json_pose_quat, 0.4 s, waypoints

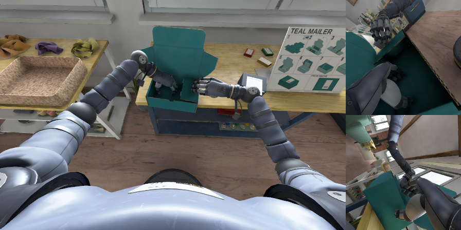R 538 -95 830, 48 64 -60, -22 75 63, 49, tips 15 14 125, 20 78 126, 4 78 125, -13 78 122, -27 80 110. L 577 65 767, 8 -1 -100, 4 100 -1, 60, tips 15 -8 124, 21 -83 125, 4 -84 125, -13 -85 122, -27 -87 109. Base. Head 3 59. Camera 114 3 1288, 52 3 -85, 5 -100 0
{"right": {"position": [0.538, -0.095, 0.830], "rotation": [0.275, -0.013, 0.894, 0.354], "gripper": 0.049, "thumb": [0.015, 0.014, 0.125], "index": [0.020, 0.078, 0.126], "middle": [0.004, 0.078, 0.125], "ring": [-0.013, 0.078, 0.122], "little": [-0.027, 0.080, 0.110]}, "left": {"position": [0.577, 0.065, 0.767], "rotation": [0.040, 0.018, 0.999, -0.006], "gripper": 0.060, "thumb": [0.015, -0.008, 0.124], "index": [0.021, -0.083, 0.125], "middle": [0.004, -0.084, 0.125], "ring": [-0.013, -0.085, 0.122], "little": [-0.027, -0.087, 0.109]}, "base": [0.000, 0.000, 0.000], "head": [0.054, 1.023]}

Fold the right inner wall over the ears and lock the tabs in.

{"right": {"position": [0.541, -0.094, 0.827], "rotation": [0.274, -0.011, 0.899, 0.341], "gripper": 0.047, "thumb": [0.015, 0.016, 0.125], "index": [0.022, 0.078, 0.126]}, "left": {"position": [0.577, 0.066, 0.751], "rotation": [0.035, 0.012, 0.999, -0.011], "gripper": 0.058, "thumb": [0.015, -0.010, 0.125]}}
